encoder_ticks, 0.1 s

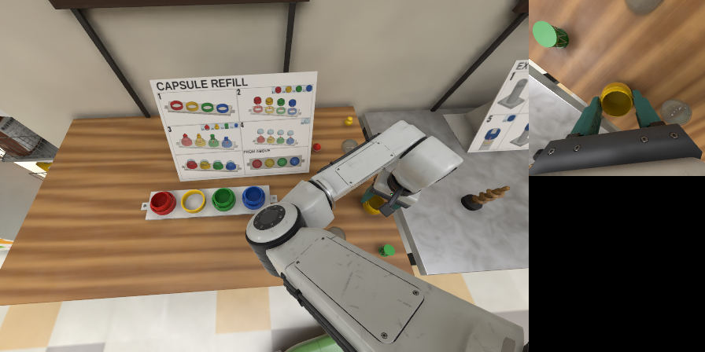R joints -37 48 99 108 -47 -96 -28, 629 -193 34, 0 0 -100, 71 70 0, 55. Torso joints 545. Base. Head -15 62. Camera 504 178 607, 45 -12 -88, -26 -97 0
1627,2589,3180,3280,1513,959,1734,55,545,0,0,2048,1877,2753

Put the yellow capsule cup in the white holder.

1627,2592,3174,3288,1508,952,1731,49,545,0,0,2048,1878,2751
